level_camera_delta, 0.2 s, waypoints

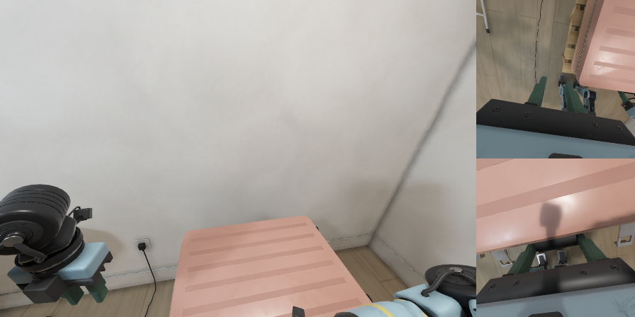R 116 603 118, -5 95 30, 99 0 16, 80. L -295 378 164, -2 100 0, 100 2 9, 36. Base. Head -9 26. Camera 792, 0 44 90, 100 0 0

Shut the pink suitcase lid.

R498505499499499501490 L500499499 B499500500 E501500
